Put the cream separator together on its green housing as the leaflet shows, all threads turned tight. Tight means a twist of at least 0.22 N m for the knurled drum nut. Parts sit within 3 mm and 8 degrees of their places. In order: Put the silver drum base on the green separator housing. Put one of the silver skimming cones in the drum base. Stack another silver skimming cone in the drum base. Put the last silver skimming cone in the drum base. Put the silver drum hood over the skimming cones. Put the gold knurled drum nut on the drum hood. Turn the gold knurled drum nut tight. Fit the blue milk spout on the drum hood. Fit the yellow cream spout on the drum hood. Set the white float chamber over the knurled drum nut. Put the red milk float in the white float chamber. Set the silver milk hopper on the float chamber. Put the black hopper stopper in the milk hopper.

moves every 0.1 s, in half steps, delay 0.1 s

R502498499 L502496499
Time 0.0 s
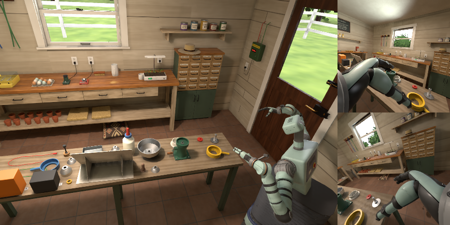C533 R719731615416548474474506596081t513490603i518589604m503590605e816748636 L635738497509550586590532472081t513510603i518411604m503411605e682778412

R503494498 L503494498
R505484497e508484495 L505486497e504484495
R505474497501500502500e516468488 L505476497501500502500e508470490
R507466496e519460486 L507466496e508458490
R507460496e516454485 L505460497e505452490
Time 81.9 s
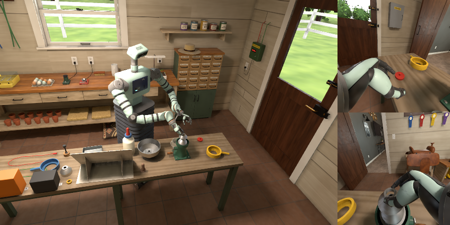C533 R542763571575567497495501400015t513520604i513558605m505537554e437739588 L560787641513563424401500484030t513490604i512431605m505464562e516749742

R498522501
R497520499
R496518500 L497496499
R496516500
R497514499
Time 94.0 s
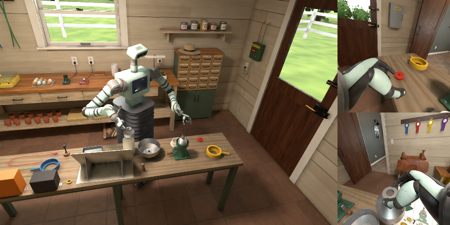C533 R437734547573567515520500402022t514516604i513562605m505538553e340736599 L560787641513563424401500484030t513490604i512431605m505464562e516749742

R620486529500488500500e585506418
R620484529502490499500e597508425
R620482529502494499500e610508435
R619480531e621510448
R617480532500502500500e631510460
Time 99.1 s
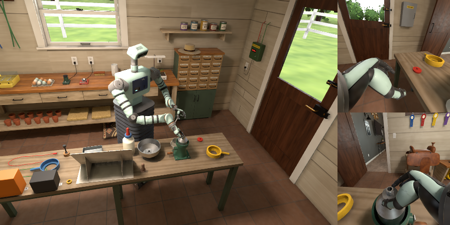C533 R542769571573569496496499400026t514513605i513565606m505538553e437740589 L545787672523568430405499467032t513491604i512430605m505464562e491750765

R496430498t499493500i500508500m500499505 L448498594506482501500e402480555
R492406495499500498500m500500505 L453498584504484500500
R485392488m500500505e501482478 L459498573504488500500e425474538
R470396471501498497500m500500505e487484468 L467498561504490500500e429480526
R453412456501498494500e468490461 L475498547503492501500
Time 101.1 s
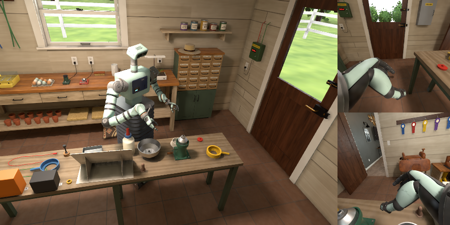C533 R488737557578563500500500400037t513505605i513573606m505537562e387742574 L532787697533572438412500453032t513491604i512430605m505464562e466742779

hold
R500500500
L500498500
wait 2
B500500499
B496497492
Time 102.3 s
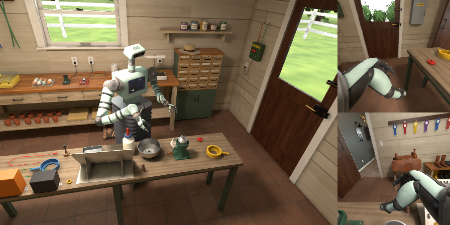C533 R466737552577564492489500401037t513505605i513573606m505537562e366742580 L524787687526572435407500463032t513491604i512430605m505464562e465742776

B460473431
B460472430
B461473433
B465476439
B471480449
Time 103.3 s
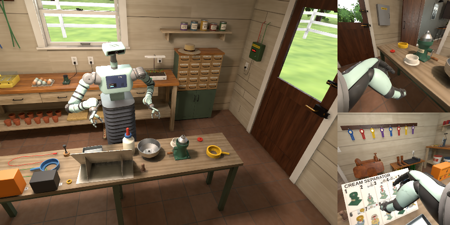C533 R375737558568563463452500412037t513505605i513573606m505537562e296742620 L481787661500571430400501501032t513491604i512430605m505464562e462742763

B503480466
B503472453
B503466443
B503462435
B502460430
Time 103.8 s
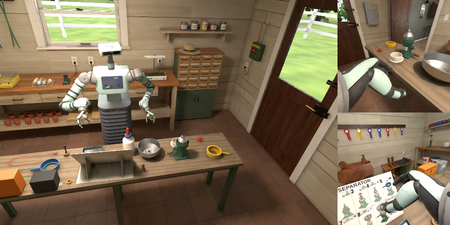C533 R345737555562563453440500420037t513505605i513573606m505537562e274742629 L464787641489572431401500516032t513491604i512430605m505464562e459742746

B502459429
B503461432
B503464437
B502468446
B502475457
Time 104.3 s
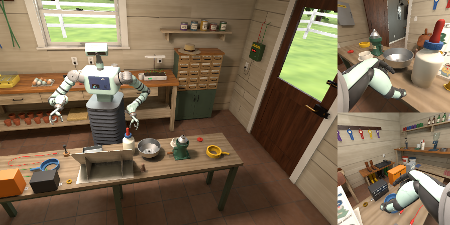C533 R290737561548563439421500438037t513505605i513573606m505537562e241742651 L427787613472572436409500541032t513491604i512430605m505464562e450742716

B502483470
B501491485
B503496492
B509496485
B517493471
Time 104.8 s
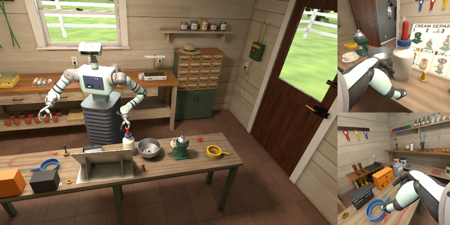C533 R269737568541563434415500447037t513505605i513573606m505537562e230742661 L411787605466572439413500550032t513491604i512430605m505464562e445742705

B525489458
B532484447
B538481438
B541480431
B541479429
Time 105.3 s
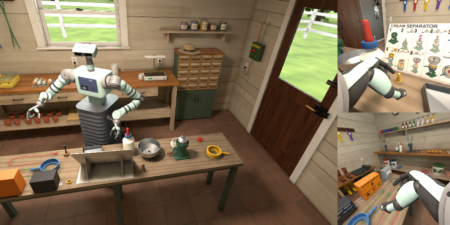C533 R241737568529563428407500462037t513505605i513573606m505537562e218742668 L387787581455571446423500564032t513491604i512430605m505464562e437742673

B541479430
B539481434
B534483442
B528486453
B521490465
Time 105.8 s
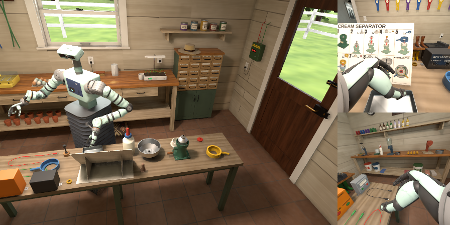C533 R199737578510563423401500487037t513505605i513573606m505537562e203742681 L344787553443572459442500581032t513491604i512430605m505464562e416742630

B513494479
hold
hold
hold
hold
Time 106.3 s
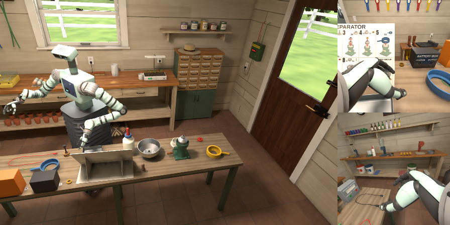C533 R189737583504563423400500494037t513505605i513573606m505537562e200742685 L331787548441572463448500585032t513491604i512430605m505464562e409742620

hold
hold
hold
hold
hold
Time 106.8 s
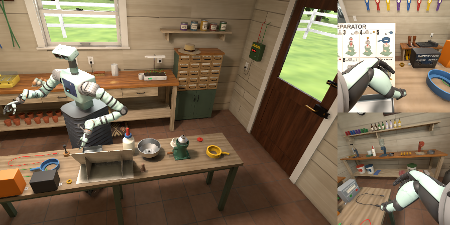C533 R189737583505563423400500494037t513505605i513573606m505537562e200742685 L331787548441572463448500585032t513491604i512430605m505464562e409742619

hold
Lt500503501i501496501m500500506
Lt500509501i503489501m499493523
Lt500515499i504487500m498472538
Lt500515498i504489499m499453535
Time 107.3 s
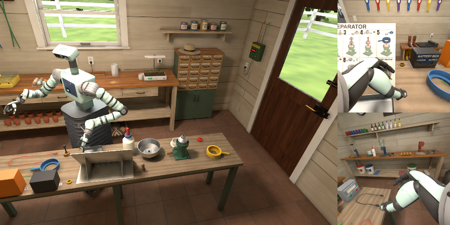C533 R189737583504563423400500494037t513505605i513573606m505537562e200742685 L332787548441572463448500585038t512495605i513424606m505464571e409742619

Lt500511498i503491498m499458519
Lm500472505
Lm500487500
hold
hold
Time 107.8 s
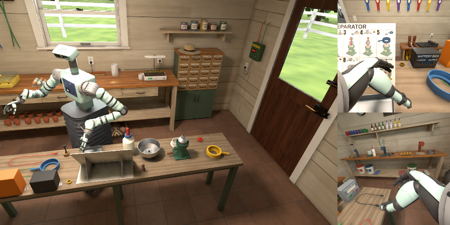C533 R189737583505563423400500494037t513505605i513573606m505537562e200742685 L332787548441572463448500585081t512511603i518411604m503413606e409742619

Lm500499500
L499498498t500494501i500504501m500501500
L477502479503500493500t500488502i500512502m500507500
L449506452509502485500t500485501i500516501m500512500e448554440
L429510429515502479500t500487500i500513500m500512500e421566412
L423514411516502473500i500503500m500512500e400564402
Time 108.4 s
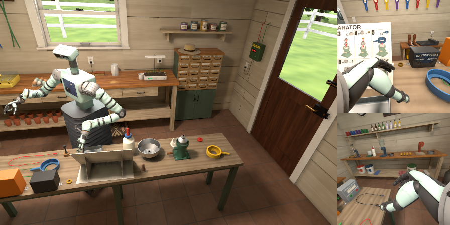C533 R189737584504563423400499494037t513505605i513573606m505537562e200742685 L326788543444576466448501586068t512500605i518422606m503417605e403748613

L430516400519502469500i500503500m500505500e392550396
L443516394519502467500m500505500e394530392
L474516391519504467500m500502500e415504395
L508514389519504467500e441484402
L542514398519502469500e468472416
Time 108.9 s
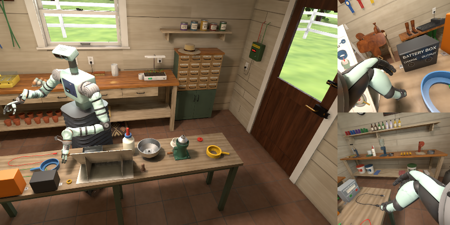C533 R189737583505563423400500494037t513505605i513573606m505537562e200742685 L311795512472594484451500587051t513492604i518429605m503429605e373757579

L565516412515500474500e491468433
L566518428512500478500e498468447
L557522440511502479500e493472455
L542528457507502481500
L527532471507500484500
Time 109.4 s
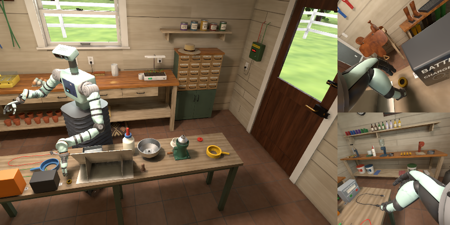C533 R189737583504563423400500494037t513505605i513573606m505537562e200742685 L325801492492600497452499588051t513492604i518429605m503429605e371750567

L515520486504500491500
L506504498
L502498503
L501498502500500500500
hold
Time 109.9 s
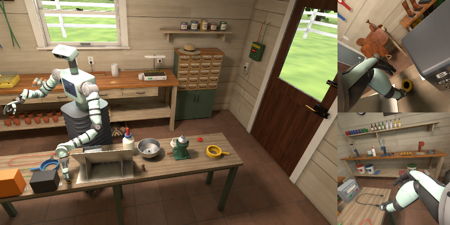C533 R189737583505563423400500494037t513505605i513573606m505537562e200742685 L329806488500600500452500588051t513492604i518429605m503429605e368749563

hold
L499510503
L500524504
L502530503
L501530502
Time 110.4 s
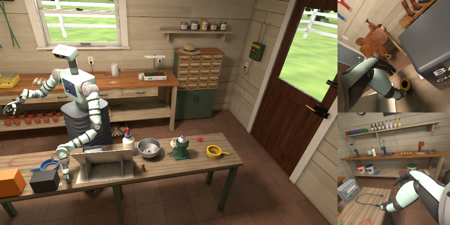C533 R189737583505563423400500494037t513505605i513573606m505537562e200742685 L329809488500600500452500588051t513492604i518429605m503429605e367749564

L501528502
L501524502
L501520502
L501516502
L501508502
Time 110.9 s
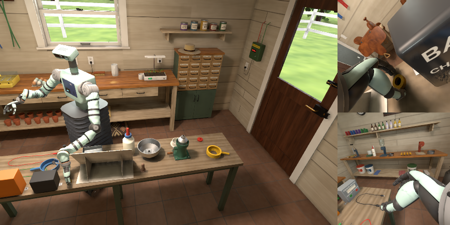C533 R189737583505563423400500494037t513505605i513573606m505537562e200742685 L329817488500600500452500588051t513492604i518429605m503429605e364750563

hold
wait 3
Lt500495500i500504500m500505500
Lt500490500i500510500m500510500
Lt500488500i500512500m500512500
Lt500497500i500502500m500501500
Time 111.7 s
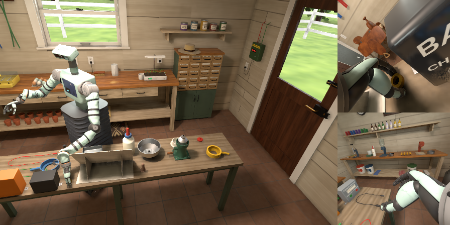C533 R189737583505563423400500494037t513505605i513573606m505537562e200742685 L329819488500600500452500588042t513488604i518433605m503434606e364750563

Li500501500m500501500
Lt500499499i500503499m500502499
Lt501493499i500508499m500505499
Lt501487498i500510498m500506498
L501484502500502500500t501487498
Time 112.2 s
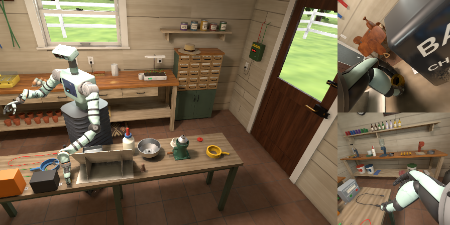C533 R189737583505563423400500494037t513505605i513573606m505537562e200742685 L329819488500600500452500588030t513483604i518441605m503440605e364750563

L500450500500504500500t501487498m500505499
L502418496500506500500t501487497i499509498e533486493
L507398489500508500500e536478487
L507386481500510500500e530474481
L508382479502512499500
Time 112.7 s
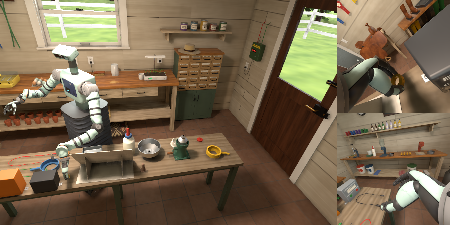C533 R189737583505563423400500494037t513505605i513573606m505537562e200742685 L330800486500600500457500590029t513482604i518441605m503440605e370747562

L508382479502512499500
L508380479500512500500
L508380476500512500500e511462469
L509380477501512502500e508456464
L508382479500512500500e502458466
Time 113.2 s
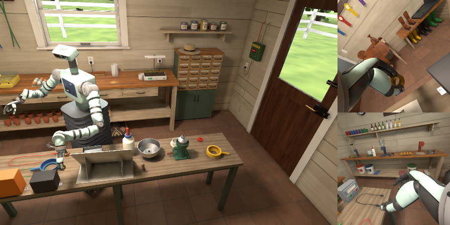C533 R189737583505563423400500494037t513505605i513573606m505537562e200742685 L332768479500600500468500595029t513482604i518441605m503440605e376739556

L506390480500510500500e496458467
L507400481502510499500
L507412484502508499500
L506424487500506500500
L505436490500506500500t500487497
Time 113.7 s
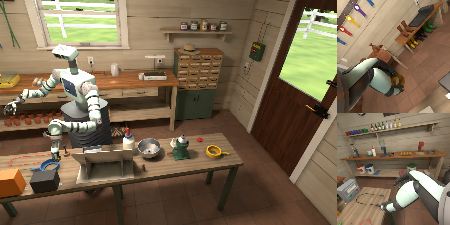C533 R189737583505563423400500494037t513505605i513573606m505537562e200742685 L334741474500600501477499597029t513482604i518441605m503440605e375728547

L504454495500504500500
L502476499
hold
hold
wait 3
L499494506
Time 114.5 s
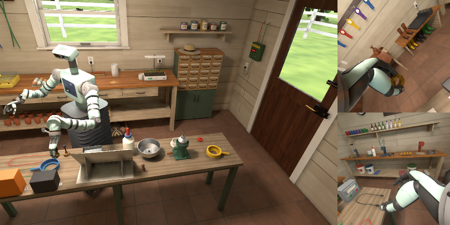C533 R189737583505563423400500494037t513505605i513573606m505537562e200742685 L334734472500600501479499598029t513482604i518441605m503440605e374723544

hold
hold
hold
B495502503
B484505509
B472509517
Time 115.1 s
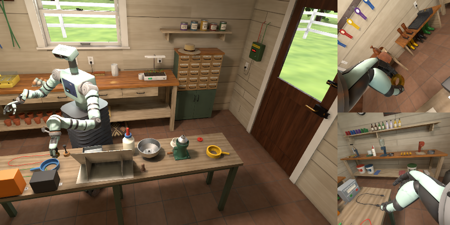C533 R189737583505563423400500493037t513505605i513573606m505537562e200742685 L335734473500600501479499598029t513482604i518441605m503440605e375723545

B461512523
B451515528
B445517532
B443518534
B443517534
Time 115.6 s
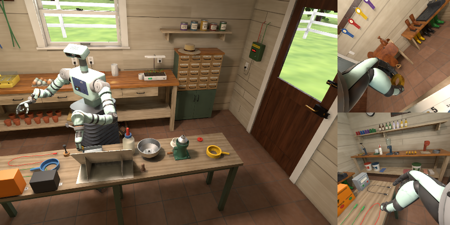C533 R216737587512563423401499484037t513505605i513573606m505537562e217742690 L371733491500600500470500595029t513482604i518441605m503440605e405723567

B446516532
B453515528
B462512522
B473508515
Lt499487497i500508498m501506498 B486505508
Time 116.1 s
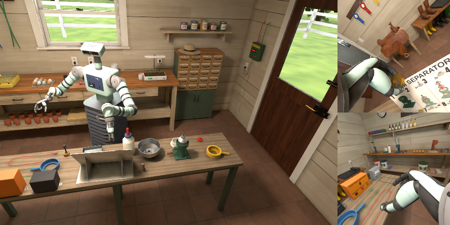C533 R247736595520563425404499473037t513505605i513573606m505537562e236742696 L412733517499600500459499591029t513482604i518441605m503440605e435723595

B496505505
B499513508
B499527514
B497539521
B495549527
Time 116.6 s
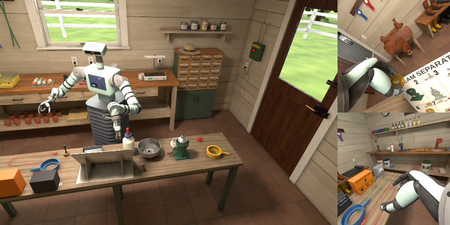C533 R258738589525563426405501469037t513505605i513573606m505537562e248742688 L426733519501600501455500589029t511482604i518442605m504440605e453723599

B493556532
Lt502487497 B492559534
L495496503 B493559533
B494556531
B494550529
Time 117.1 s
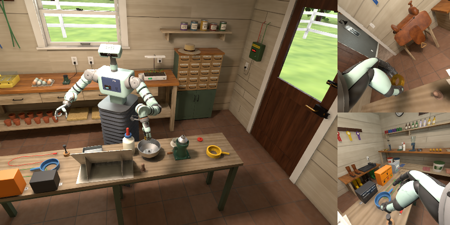C533 R301737573532563429409499458037t513505605i513573606m505537562e273742672 L476734522499600500445499584029t512482604i518442605m504440605e486723603

B495541524
B497530517
B498517509
hold
hold
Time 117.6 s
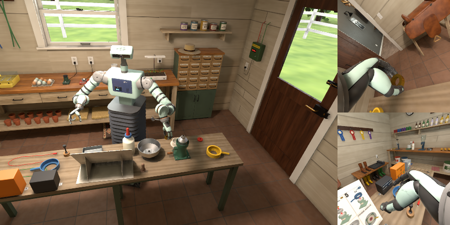C533 R329737563537564432413499451037t513505605i513573606m505537562e293742660 L508734526499600501439499579029t512482604i518442605m504440605e511723608

hold
hold
hold
hold
hold
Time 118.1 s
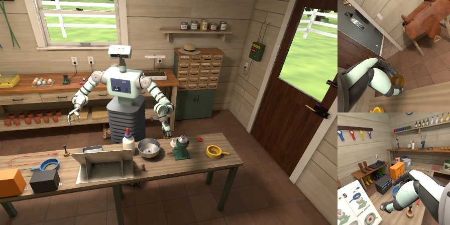C533 R327737563537563432413500451037t513505605i513573606m505537562e294742660 L506734526500600501439499579029t512483604i518442605m504440605e512723608

hold
hold
hold
L522508531500488500500t502487497
L547522560500476500500
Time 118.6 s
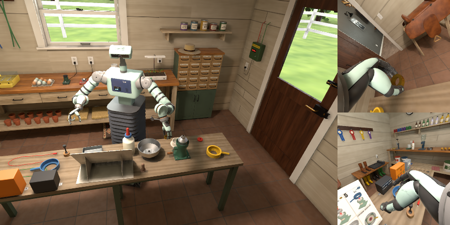C533 R328737563537563432413500451037t513505605i513573606m505537562e294742660 L506734526500600501439499579029t512483604i518442605m504440605e512723608

L562530579500470500500
L571534590502466499500
L573538593501464497500
L570540593501464497500
L567540588502464499500
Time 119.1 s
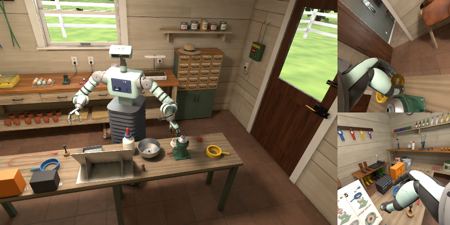C533 R328737563537563432413500451037t513505605i513573606m505537562e294742660 L523743547500600500419500559029t513483604i518442605m504441605e521730627

L563540581502464499500
L554538570502468499500
L544538559502472499500
L533538545501476497500
L522534531501480497500
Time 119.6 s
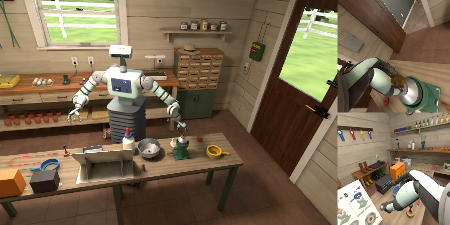C533 R328737563537563432413500451037t513505605i513573606m505537562e294742660 L539755567500600500405500532029t513483604i518442605m504441605e523735645

L511518517
L502502506502496499500
hold
hold
L499506503498500501500
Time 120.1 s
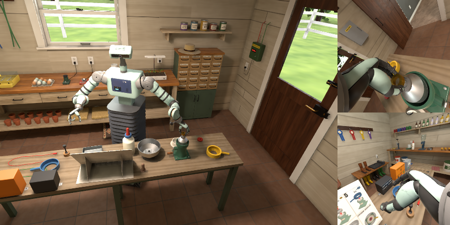C533 R328737563537563432413500451037t513505605i513573606m505537562e294742660 L543760571501600501403501523029t513483604i518442605m504441605e523737648

L499514503
L499516503
L499516503
L499508503498500501500
L498500504498502501500
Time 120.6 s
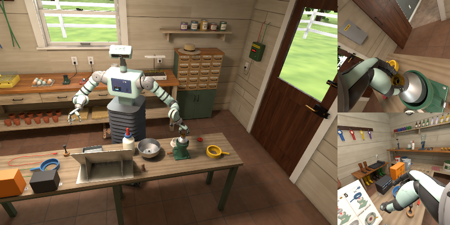C533 R328737563537563432413500451037t513505605i513573606m505537562e294742660 L543764571501600501403501523029t513482604i518441605m504441605e522738649

L498498504500512500500
L499496503500528500500
L499496503500558500500
L498498504498586501500
L499498506499598503500
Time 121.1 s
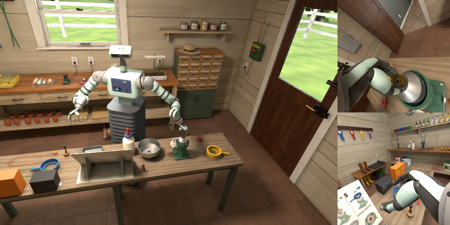C533 R328737563537563432413500451037t513505605i513573606m505537562e294742660 L543765571500600501411500545029t514482604i518441605m504441605e526734655

L498496504498600501500t499487497m500505499
L498498504498600501500e514468534
L499498503500600500500
L499496503498600501500e509482492
L500496504498600501500
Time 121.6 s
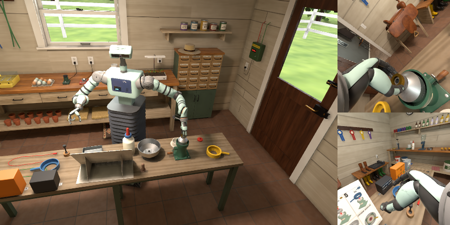C533 R328737563537563432413500451037t513505605i513573606m505537562e294742660 L542765571500600501485499599029t514482604i518441605m504440605e532723666

L500498504498600501500e503500448
L501498502501600502500
L498496501501600502500t498488497
L499496503500600500500
L501498502500602500500
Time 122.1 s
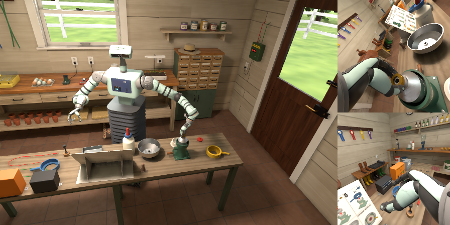C533 R328737563537563432413500451037t513505605i513573606m505537562e294742660 L543765571500600500572500570029t514482604i518441605m504440605e532721652

L500496500500602500500
L500496500502600499500
L500496500502594499500
L500496500502558499500
L500496500502520499500
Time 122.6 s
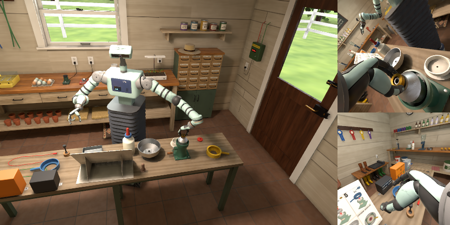C533 R328737563537563432413500452037t513505605i513573606m505537562e294742660 L543765571500600500599500483029t513482604i518441605m504440605e527715625

L499496503
hold
L498496501499500498500t499491499i500506499m500504499
L498498501499496498500t500497500i500502500m500501500
L498498501499486498500t500501500i500499500m500499500
